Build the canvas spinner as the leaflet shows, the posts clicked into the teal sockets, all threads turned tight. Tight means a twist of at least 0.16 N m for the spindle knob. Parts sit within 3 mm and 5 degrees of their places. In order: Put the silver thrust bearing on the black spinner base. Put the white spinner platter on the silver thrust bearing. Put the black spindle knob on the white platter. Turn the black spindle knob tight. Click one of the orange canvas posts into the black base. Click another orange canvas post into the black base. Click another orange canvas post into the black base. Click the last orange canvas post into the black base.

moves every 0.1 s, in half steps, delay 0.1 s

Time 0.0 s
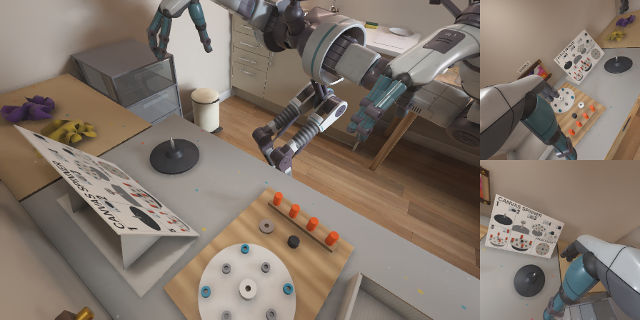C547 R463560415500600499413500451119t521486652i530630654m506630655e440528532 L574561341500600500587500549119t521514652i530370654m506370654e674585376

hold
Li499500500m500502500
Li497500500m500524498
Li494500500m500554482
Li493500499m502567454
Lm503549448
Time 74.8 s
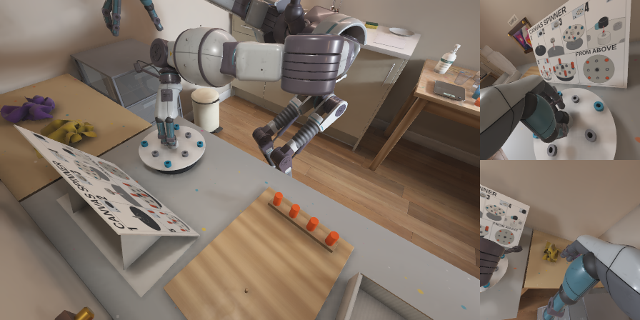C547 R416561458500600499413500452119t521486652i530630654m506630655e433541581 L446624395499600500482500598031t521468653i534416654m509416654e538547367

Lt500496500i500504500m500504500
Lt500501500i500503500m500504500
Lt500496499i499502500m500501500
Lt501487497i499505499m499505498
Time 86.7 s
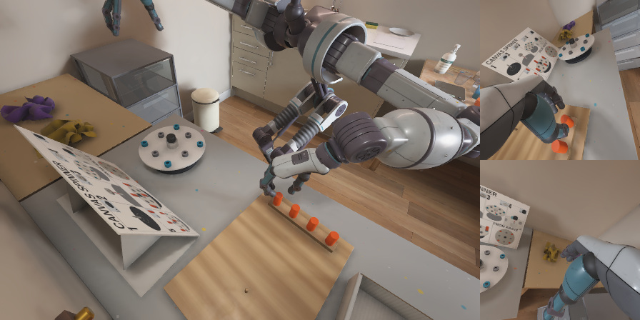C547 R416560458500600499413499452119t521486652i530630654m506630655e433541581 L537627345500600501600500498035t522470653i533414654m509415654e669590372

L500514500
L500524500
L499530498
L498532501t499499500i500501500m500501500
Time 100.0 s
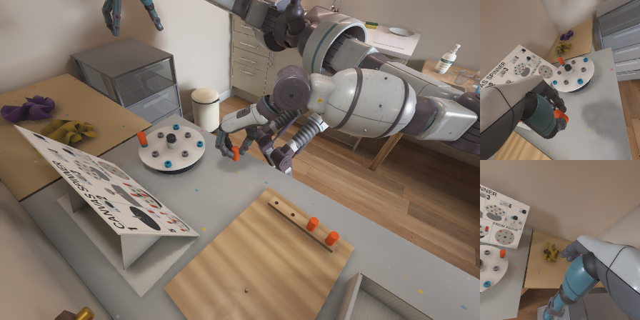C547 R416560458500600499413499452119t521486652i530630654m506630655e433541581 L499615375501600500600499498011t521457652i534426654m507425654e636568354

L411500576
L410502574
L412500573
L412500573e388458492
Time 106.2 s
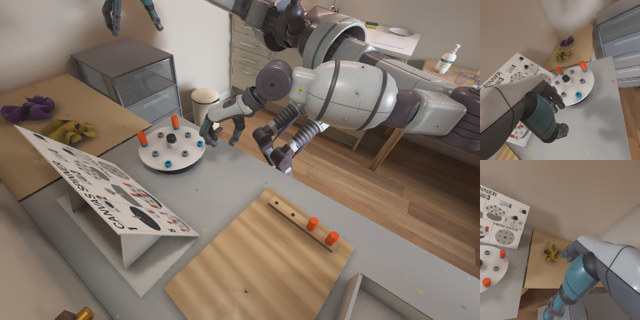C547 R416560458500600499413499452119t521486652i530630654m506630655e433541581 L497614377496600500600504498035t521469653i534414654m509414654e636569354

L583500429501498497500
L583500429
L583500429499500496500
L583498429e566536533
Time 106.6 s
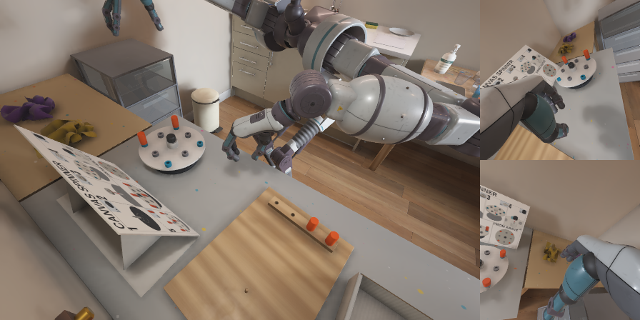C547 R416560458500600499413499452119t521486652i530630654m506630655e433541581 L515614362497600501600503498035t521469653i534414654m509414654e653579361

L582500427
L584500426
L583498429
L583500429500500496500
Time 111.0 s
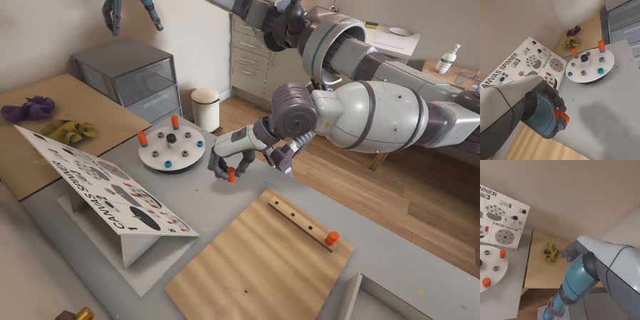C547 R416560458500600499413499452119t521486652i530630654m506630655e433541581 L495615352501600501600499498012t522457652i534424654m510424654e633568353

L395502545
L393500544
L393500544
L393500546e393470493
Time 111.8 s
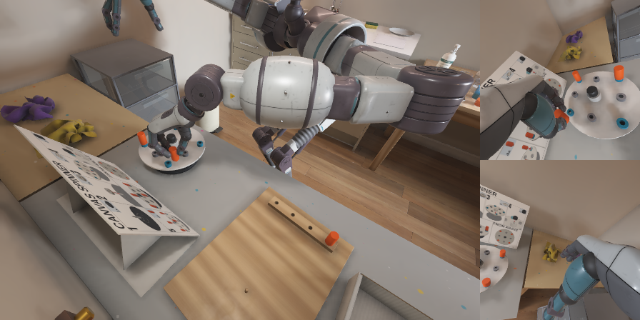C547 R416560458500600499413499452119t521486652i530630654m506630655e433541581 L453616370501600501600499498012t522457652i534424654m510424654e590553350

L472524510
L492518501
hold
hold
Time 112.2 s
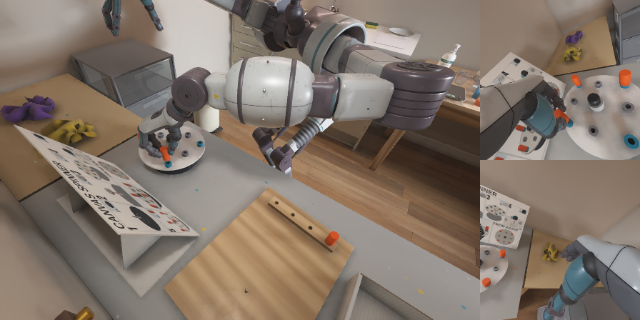C547 R416560457500600499413499452119t521486652i530630654m506630655e433541581 L449619371500600501600500498012t522457652i533424654m508425654e586553350

L500502500
hold
hold
hold
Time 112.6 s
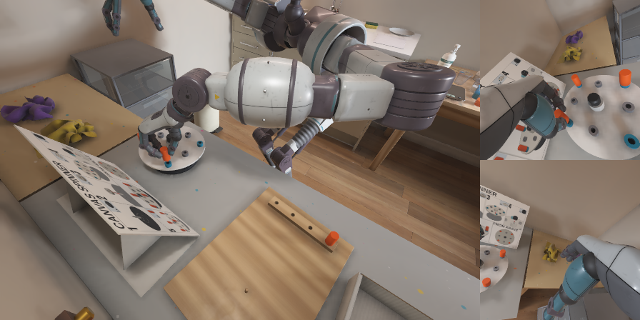C547 R416560458500600499413499452119t521486652i530630654m506630655e433541581 L449619371500600500600500498012t522457652i533424654m508425654e586553350

hold
hold
L502504499502500506500
L504508499503500509500
L503510497503500508500
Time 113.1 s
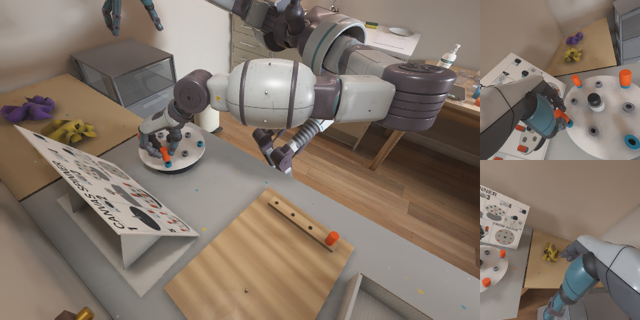C547 R416560458500600499413499452119t521486652i530630654m506630655e433541581 L449620371497600502600503498012t522457652i533424654m508425654e588555350

L501508497
L500510500t504462482
L501510502
L500514500e501514497
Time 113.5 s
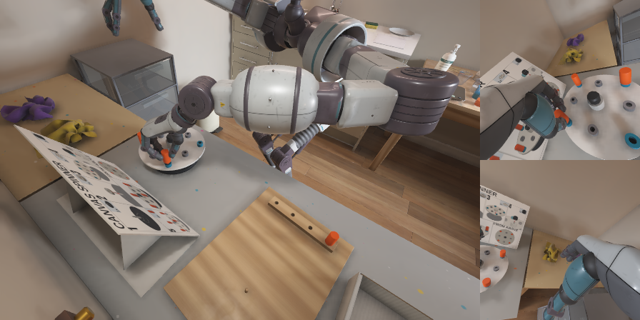C547 R416560458500600499413499452119t521486652i530630654m506630655e433541581 L449622371496600502600505498012t522457652i533424654m508425654e589556349

L500518500e501514497
L500524500
L500524500
L500528500
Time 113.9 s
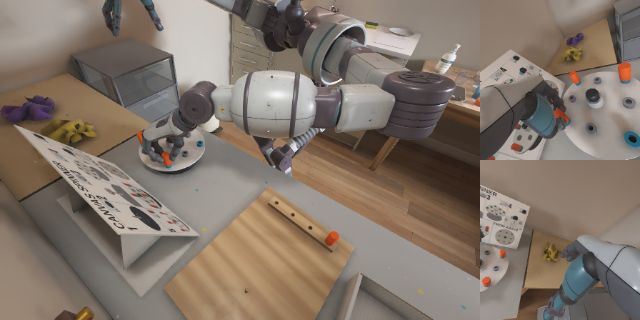C547 R417560458500600499413499452119t521486652i530630654m506630655e433541581 L449625371495600502600505498012t522457652i533425654m508425654e589558349

L500534500
L500534500t505461481i497521492m500520491
L499532498
L500518500
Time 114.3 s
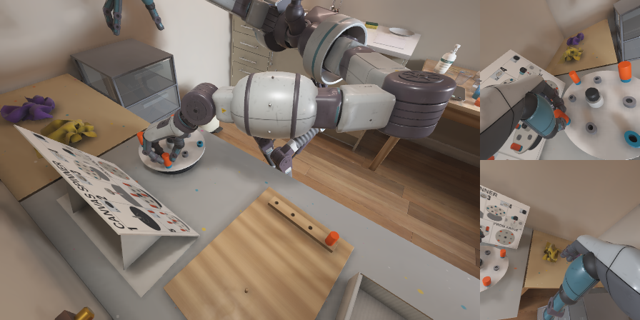C547 R417560458499600499413499452119t521486652i530630654m506630655e433541581 L449625371494600502600506499011t522457652i535425654m509424654e589558349

L501504502
L499494503
L499488503
L501488502
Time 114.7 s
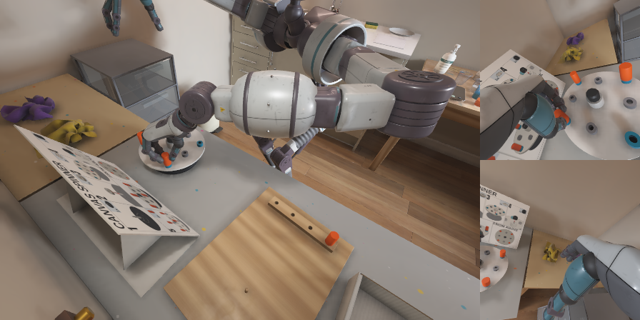C547 R416561458500600499412500452119t521486652i530630654m506630655e433541581 L449624371495600502600505498012t522456652i535425654m509424654e589557349

hold
hold
L500498500
Lt503470488i496516494m499516493
L500500500t501489497i499506498m499506498
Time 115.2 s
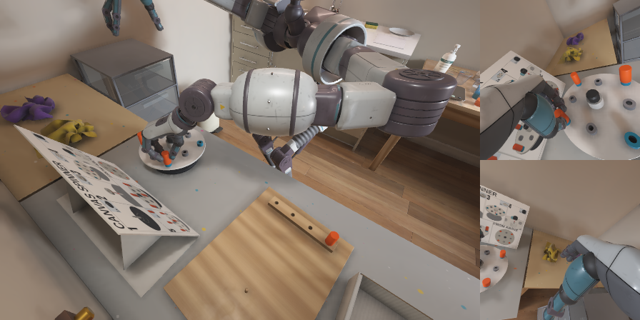C547 R416560458500600499413499452119t521486652i530630654m506630655e433541581 L449624371495600502600505498012t523456652i535425654m509424654e589556349

L500502500t500501500i500499500m500499500
L500504500
Lt500500499i500499500
Li500499500m500499500
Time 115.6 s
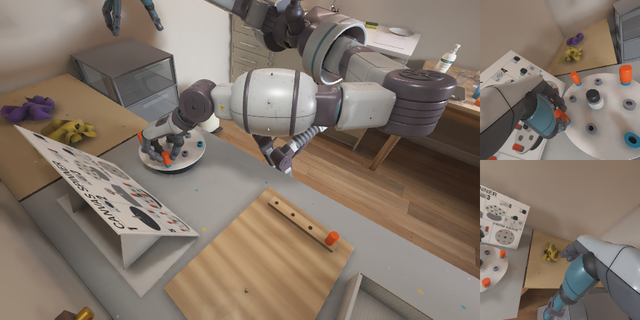C547 R416560458500600499413499452119t521486652i530630654m506630655e433541581 L449624371495600502600505498016t522459652i536423655m509423655e589557349

L500496500t500502500i500497500m500497500
L500480500t500507501i499493500m500493500
L504460499t500506501i499496500m500496500
L527452488t499507501i499495500m500495500
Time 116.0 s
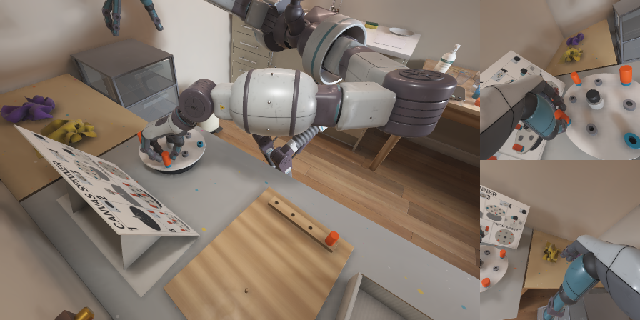C547 R416560458500600499413499452119t521486652i530630654m506630655e433541581 L449621371495600502600505498025t522463652i535418655m509418654e589555349

L555458475500502500500t499505501i499497500m500497500e563508496
L582476461500504500500e586520496
L598490453499504498500e596528499
L603500449499504498500t500501500
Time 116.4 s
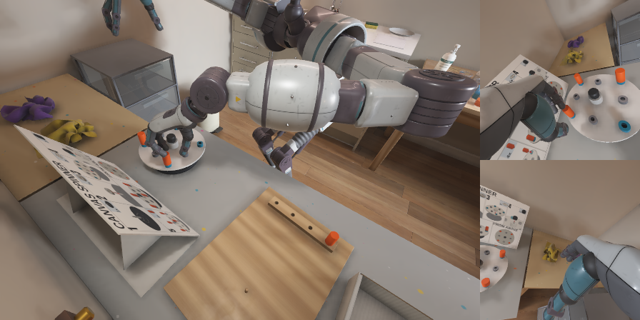C547 R416560458500600499413499452119t521486652i530630654m506630655e433541581 L462614365495600502600505497034t521469654i534415655m509414655e606558349

L604500451501504497500
L604500451501504497500
L605500450499506498500
L605500449499506498500
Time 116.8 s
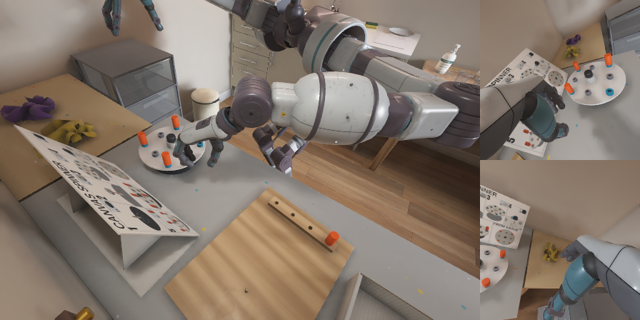C547 R416560458500600499413499452119t521486652i530630654m506630655e433541581 L484614355496600502600505494035t521469653i534414655m509414655e627565352

L605502449500504496500
L605502449500504496500
L603500451
L603500451499504498500
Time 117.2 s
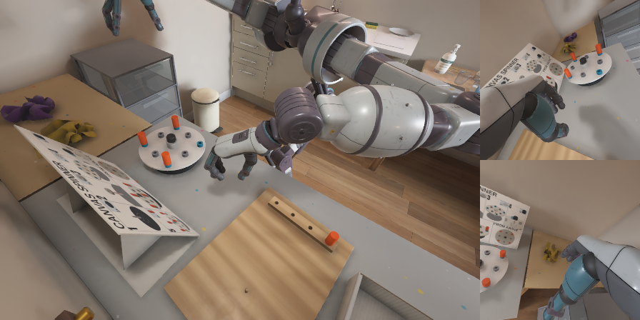C547 R416560458500600499413499452119t521486652i530630654m506630655e433541581 L506614345497600501599504490035t521469653i534414655m509414655e645574357

L605500450499504496500
L605500449500506496500
L605500449e557532532
L605500449499504498500
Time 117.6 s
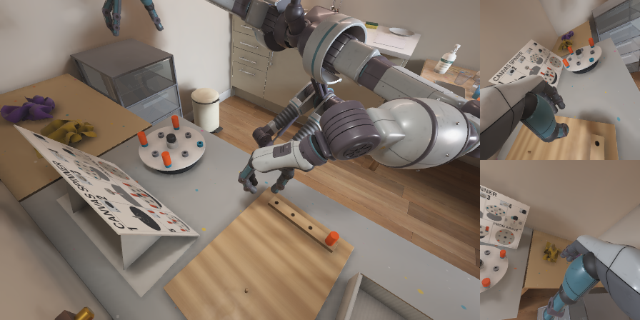C547 R416560458500600499413499452119t521486652i530630654m506630655e433541581 L527614335497600501599503487035t521469653i534414655m509414655e659583365

L605500449499504496500
L603498449499504496500
L603500449500504496500
L603506449500504496500e534520528
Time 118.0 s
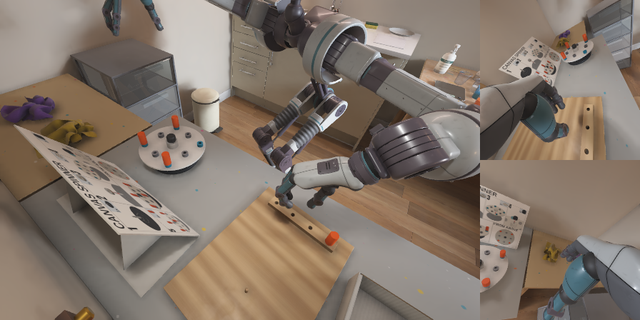C547 R416560458500600499413499452119t521486652i530630654m506630655e433541581 L549614324498600501599502484035t521469653i534414655m509414655e668590372

L599514451499504498500e531516527
L580536462499504498500
L556558473
L529560485
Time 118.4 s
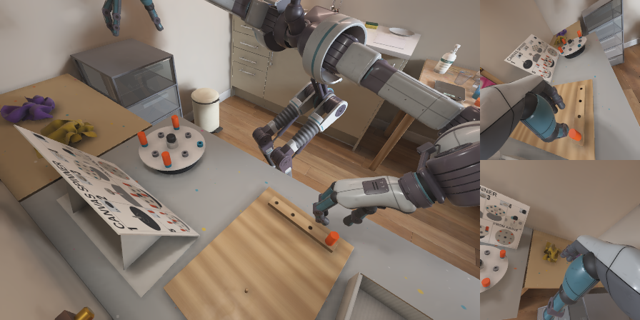C547 R417560458500600499413499452119t521486652i530630654m506630655e433541581 L568619316498600501598502481035t521469653i534414655m509414655e674594377

L510546492
L499524498499500498500
hold
L501500502
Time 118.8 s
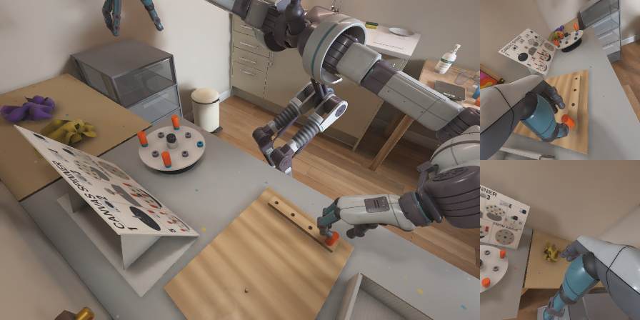C547 R416560458500600499413499452119t521486652i530630654m506630655e433541581 L570628314499600501598501481035t521469653i534414655m509414655e675595378

hold
hold
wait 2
L500498500
hold
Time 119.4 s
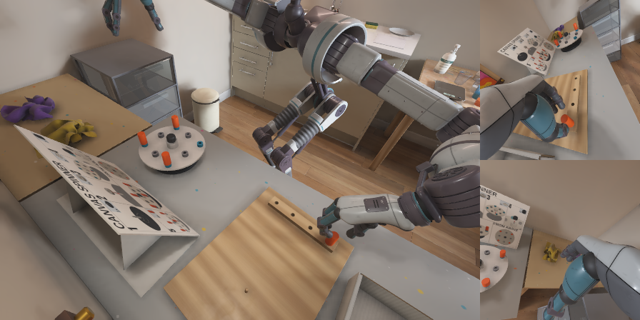C547 R416560458500600499413499452119t521486652i530630654m506630655e433541581 L570627314500600500598500481035t521469653i534414655m509414655e675595378

hold
hold
L498512501
L498526501
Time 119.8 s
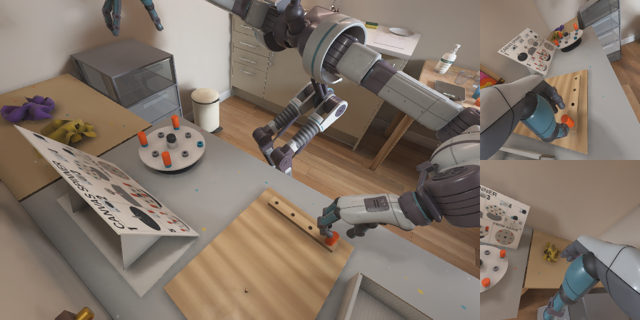C547 R416560458500600499413499452119t521486652i530630654m506630655e433541581 L570628314500600500598501481035t521469653i534414655m509414655e675595378

L500534500
L500534500t500498500i500502500m500502500
L500530500t500494500i500506500m500505500
L500524500t500491500i500509500m500509500e503496501
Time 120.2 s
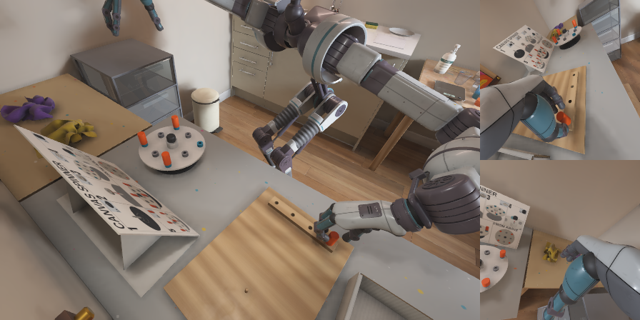C547 R416560458500600499413499452119t521486652i530630654m506630655e433541581 L570635314500600501598500481031t522468653i534416655m509416655e676596379

L500512500t500489500i500511500m500511500
Lt500495500i500506500m500505500
Lt500501500i500506500
Lt501484494i498508497m499507496
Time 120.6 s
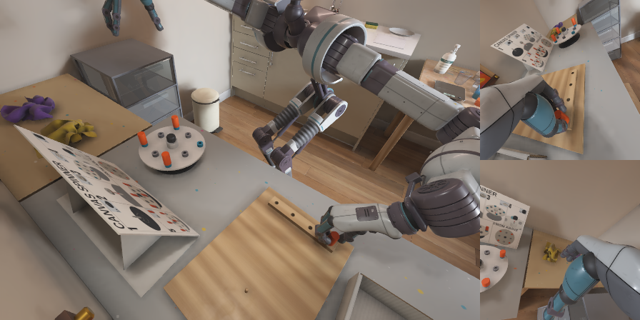C547 R416560458500600499413499452119t521486652i530630654m506630655e433541581 L570636315500600501598500481017t521462654i534425655m509423655e676595379

L500498500t504467487i497515494m499515493
L500480500t504463485i497516493m499516492
L498458501t504470488i497515494m499514494
L495434504m499515493
